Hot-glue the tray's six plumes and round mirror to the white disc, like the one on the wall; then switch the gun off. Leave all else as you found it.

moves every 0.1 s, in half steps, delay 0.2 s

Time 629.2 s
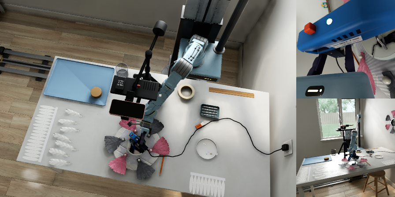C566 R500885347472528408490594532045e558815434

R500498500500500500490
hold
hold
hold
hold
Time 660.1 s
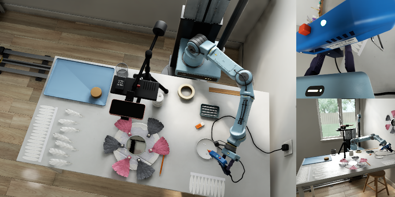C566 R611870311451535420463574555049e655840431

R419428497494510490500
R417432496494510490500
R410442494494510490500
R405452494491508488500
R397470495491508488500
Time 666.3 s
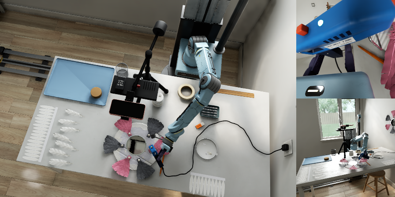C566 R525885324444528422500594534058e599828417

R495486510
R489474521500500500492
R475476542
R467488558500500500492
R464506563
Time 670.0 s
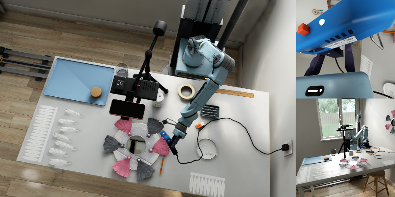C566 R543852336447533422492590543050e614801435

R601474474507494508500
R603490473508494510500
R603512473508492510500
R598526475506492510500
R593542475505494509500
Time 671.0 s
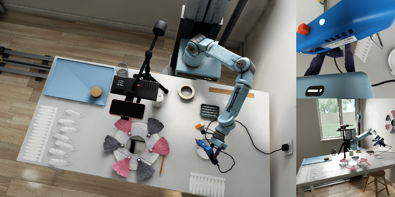C566 R594855322451536420473580553050e650819437

R574578480501492508500
R570576482501494508500
R571576483503494507500
R571576483503494507500e530594499
R553574488503494507500e522586500
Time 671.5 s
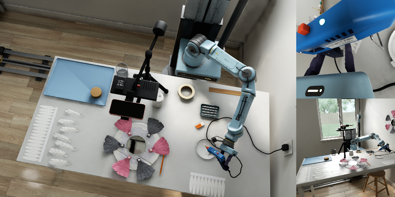C566 R615876317454534418464577553050e662841435

R535568491e510568498
R516554496
R506542498
R498524501
R498508501
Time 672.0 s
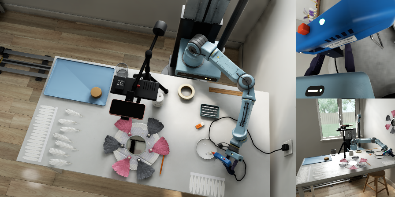C566 R627895314455534417458574553050e666861435

hold
hold
R497502503500500500510
R496506506500500500512
R495506508
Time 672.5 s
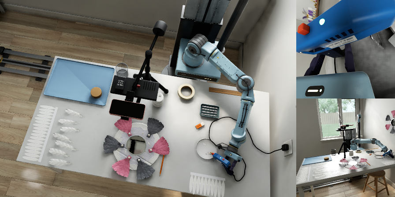C566 R627898314455534417458574553050e666864434

R495506508500500500522
R494504507
R497502508
R507486525
R523472543
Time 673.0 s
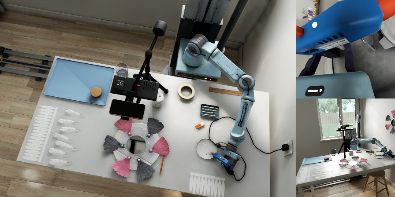C566 R626899316455534417458574553062e667863435

R533462558
R535458564
R529466553
R518478536
R509488518
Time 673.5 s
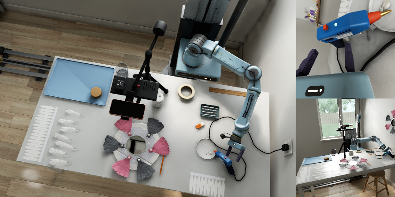C566 R633891329456534417458574552072e677854446

hold
hold
hold
R473494515510502503491
R446490532519502505478
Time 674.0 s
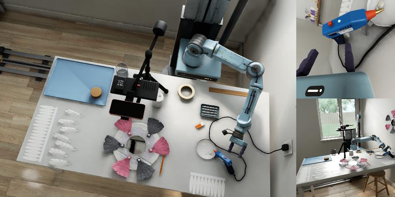C566 R635889332455534417458574553072e680851451

R427484543526502507500
R418484549533502509477
R408480550536504510500
R408482544533504509487
R402486534529502508500
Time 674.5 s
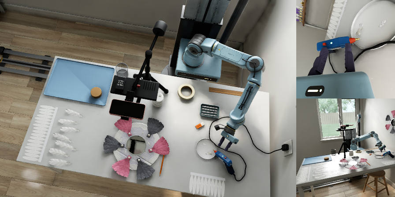C566 R617885342451548427455558568039e673832450

R397490522525498510493
R397496512523496508500
R394498504520494507497
R392500499516494509500
R396502493514492509500
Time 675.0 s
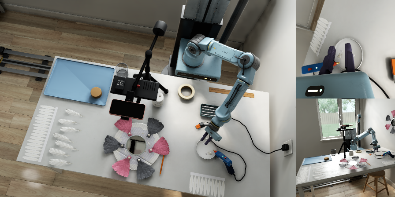C566 R590882349447560440450535579023e654814444

R399504488512492508500
R395504483511492506500
R398508479509490507500
R397508478509488507497
R399508477507488508500
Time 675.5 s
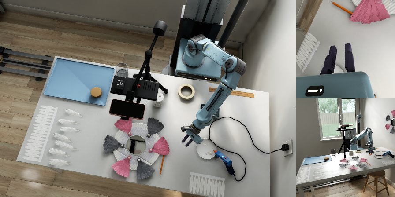C566 R562883346446563444442521579022e630809434

R398508475507490506500
R400510474507488506500
R400508474507488506500
R400508474507488508500
R400510474507490508500e398530492
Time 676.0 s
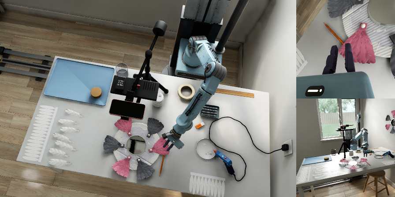C566 R534886340448563443433511573019e603811427

R403508475507490506500e398534496
R412508478506490504500
R427506483504492505500
R450506487503494503500
R478502493501496502500
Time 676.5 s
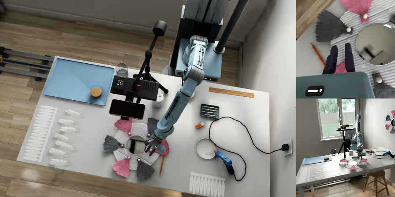C566 R508888334449564443426502568019e575819425

R491500499
hold
hold
hold
hold
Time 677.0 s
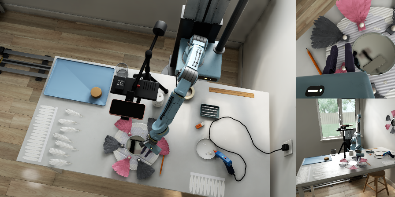C566 R503888332449564442425500566019e567822426

R486514486
R475528473
R470538471
R475532473
R482530481
R492524490500500500497
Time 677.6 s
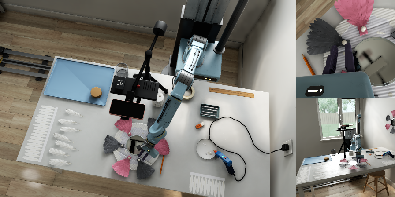C566 R499893328449564442425500566019e562831424

R500512496
R505504496
R505500496
hold
hold
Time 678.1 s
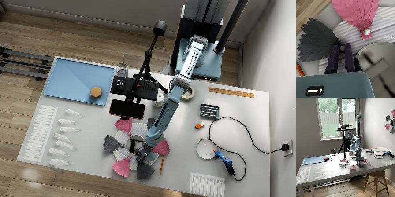C566 R497898325449564442425500566016e560839422

R500500500500500500491
hold
hold
hold
hold
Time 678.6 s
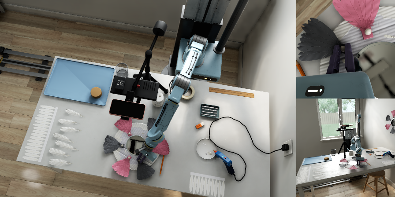C566 R497898325449564442425500566012e560839422

hold
R510486505500496500500
R521478511500494500500
R532486517500492500500
R534508517500490500500
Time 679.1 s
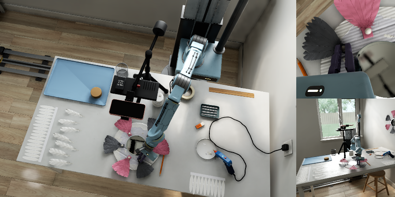C566 R499897325450564441424500564010e560837422

R523518510
R508520503
R500514500502500499496
hold
R498506501500500500500
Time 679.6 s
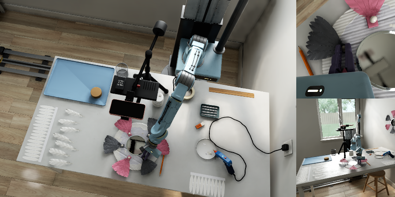C566 R504899328453564439420500560009e564830423

R498506501500500500504
hold
hold
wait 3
R498506501502500499504
R498504501
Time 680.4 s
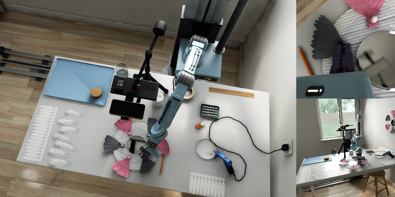C566 R504899328454564438420500560008e564830423

R498500501500502500510
R496500501500502500507
R494498502500500500509
R495498504
R496494506
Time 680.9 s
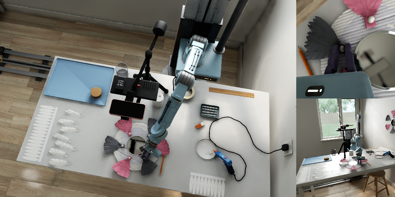C566 R504899328453564439420500561015e564830423

R502476512
R512458521
R529454536500496500500
R540464549502492499500
R548476559500490500500
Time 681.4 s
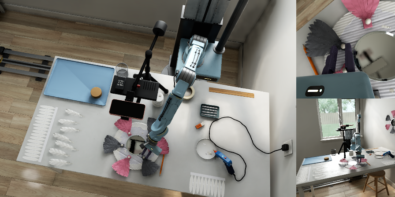C566 R505892332454564438420500560020e565825426

R553490559500488500500
R546498547502490499500
R530500533502494499500
R517502517
hold
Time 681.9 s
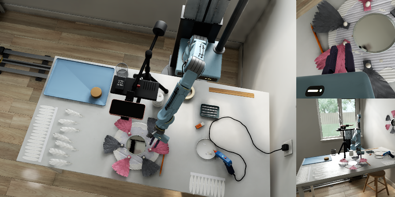C566 R518888346460564434415500552020e574807433

R502502499500500500500
hold
hold
R489516487
R479530474
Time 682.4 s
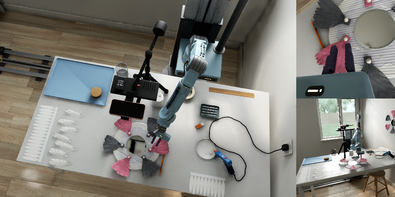C566 R519888347460564434414500552020e577806434

R478538472
R482534477
R489530483
R496522491500500500496
R502510495
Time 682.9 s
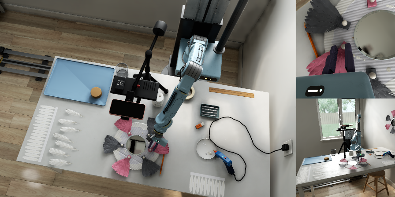C566 R515896341460564434415500552020e572814429

R507504495
hold
hold
R500500500500500500491
R500500500
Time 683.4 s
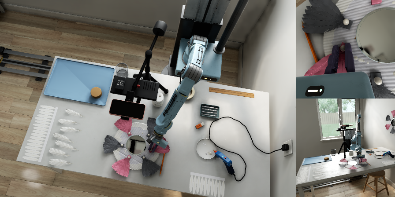C566 R515898340460564434415500552016e572816427

hold
hold
hold
hold
R500488504500504500500
R500478511500510500500
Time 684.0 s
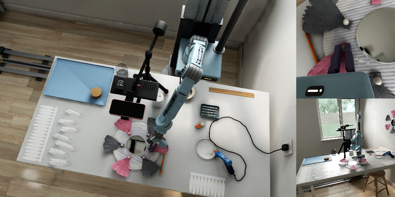C566 R515898340460564434415500552011e572817427

R499482515500516500500
R498494518500520500500
R499500520501522502500
R500502522501522502500
R501506519500520500496
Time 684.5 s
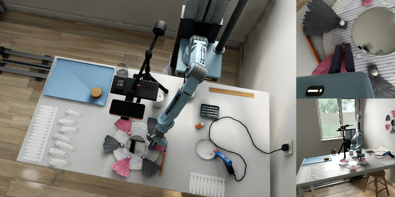C566 R515895343454564439420500561010e579815426

R499510515500516500500
R499518509500510500500
R500520504500504500504
R499514503
hold
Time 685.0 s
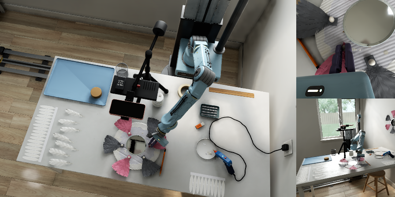C566 R515897347444564447431500572008e590818423

hold
hold
R500506500500500500504
hold
hold
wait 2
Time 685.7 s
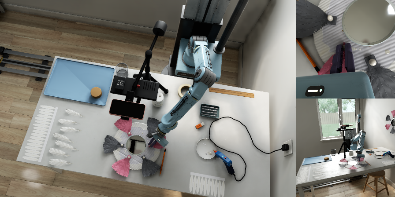C566 R515898348444563447431501573007e590819422

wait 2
R498504501
R498500501502500499510
R497500503502500499507
R497498503501500502511
R495498504
R498494505500500500500
R504476511
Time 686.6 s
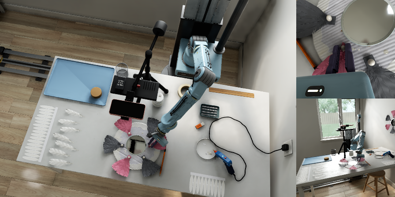C566 R514898348444564447431500573017e590818422

R515458518500502500500
R518454536500510500500
R518464553500518500500
R515482561500524500500
R512494560500528500500
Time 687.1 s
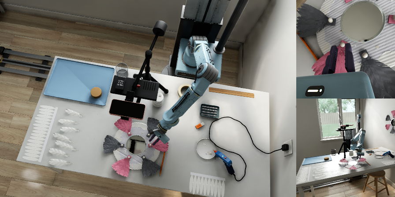C566 R517891353442564449434500575020e594812426

R507500551500524500500
R505500536500516500500
R503500518501508502500
R500500506503504501500
hold
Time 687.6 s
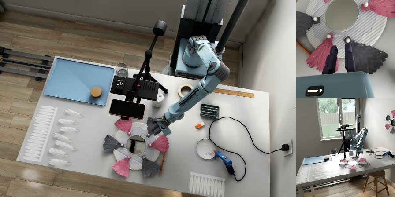C566 R520888367434564461450501587020e607810428

hold
R484516493
R470530490
R466538490
R473534491
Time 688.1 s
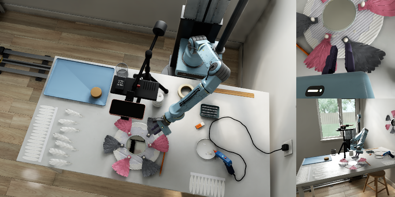C566 R519889367433564463452500588020e607811427

R483530494
R492522495498500501496
R498514494
R502504493500500500500
hold
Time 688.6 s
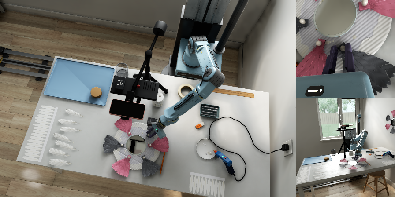C566 R512898365432564463452500588017e602818422

hold
hold
R500500500500500500491
hold
hold
hold
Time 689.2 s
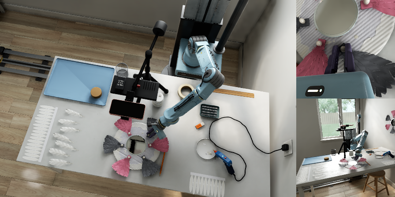C566 R512898364432564463452500588016e602819422

hold
hold
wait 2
R488488502500496500500
R477478507500494500500
R466488511499492498500
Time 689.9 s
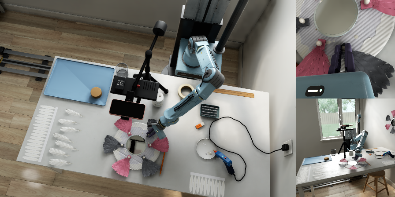C566 R512898364432564463452500588010e602819422

R465508509499490498500
R475518507500492500496
R493520503
R500514500
R500508500500502500504
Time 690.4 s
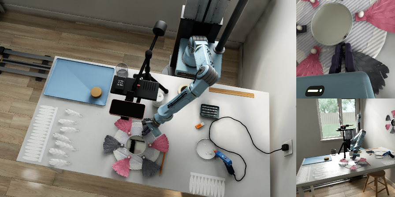C566 R505897367435564458446500584009e593816424

hold
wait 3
R498508501502500499504
hold
hold
hold
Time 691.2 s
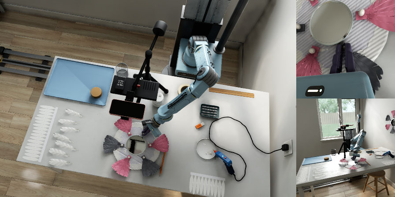C566 R505898366435563458446500584007e593817423

R498504501
R499500503502500499510
R497500503500500500507
R497498503500500500510
R498498505
R498494507
R506476510
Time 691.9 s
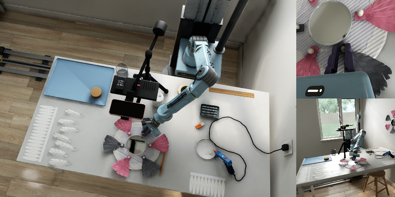C566 R504898367435564458445500584020e593817423

R512458508
R491456493501502497500
R461468476
R434480463501504497500
R426492453502504499500
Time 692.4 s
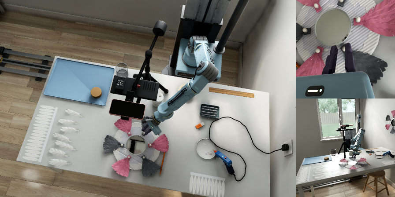C566 R503890367436565459446500584020e592811427

R422500453500506500500
R431498460498506501500
R442498467496506501500
R459500477
R482500488
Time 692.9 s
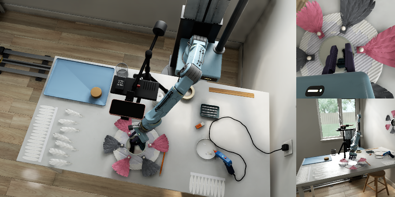C566 R484888356434565463451500587020e571817427

hold
hold
hold
R484514491
R465528481
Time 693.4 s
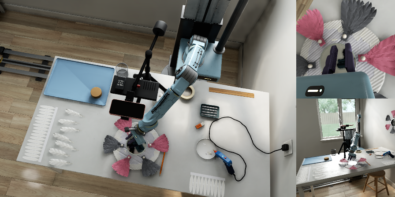C566 R480888354433564463451500587020e566822427

R458538480
R466534483
R478532487
R489526494501500502496
R500514494
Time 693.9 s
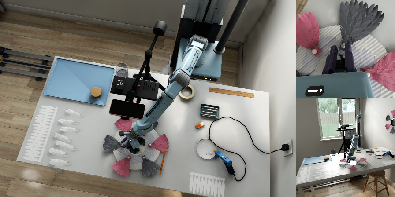C566 R472896350433564463451500587020e558832425

R503502492
R502500495
hold
hold
R502502499500500500491
hold
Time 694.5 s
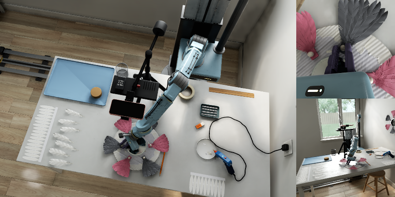C566 R471898348433564463452500587016e557836424

hold
hold
hold
hold
R500498500
R500496500
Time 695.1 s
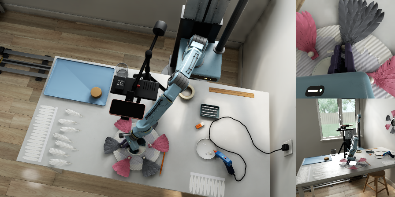C566 R472898348432564463452500587010e557837424

R500494500
R500492500
hold
R498496501500500500496
R500498500
hold
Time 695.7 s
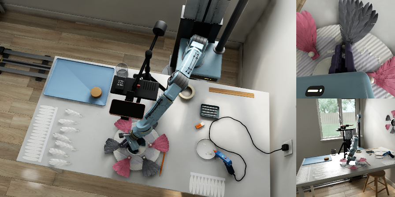C566 R472897348432564463452499587009e557836424

hold
hold
R500502500
R500504500
R500506500
R501504502500500500507
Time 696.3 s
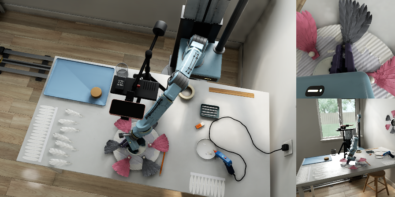C566 R472898348432564463452499587008e557836424

R499502503
R498500505500500500512
R496500506
R498494507
R511472511
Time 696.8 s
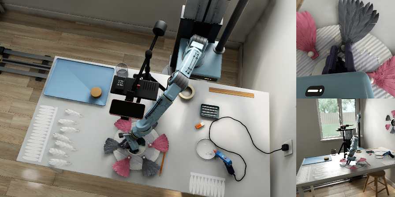C566 R471898349433564463451500587020e557836424

R528450513499502498504
R557448508499506496500e556444500
R581464499502510493505e574454493
R600476492501514491500
R608480491501516491505
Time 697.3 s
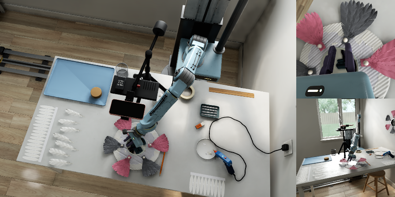C566 R480889351433565464454501589026e563826425

R612486489503516490500
R612486489502518489505
R612486489500518489500
R613488488501516491505
R612488489501512491500
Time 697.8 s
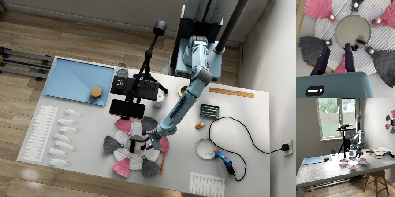C566 R509884348435572475468504595039e585818423

R609488488499510492503
R609488488498508494500e570494503
R611492487496506495503e573496506
R612492489494504496500
R611492487495502498500
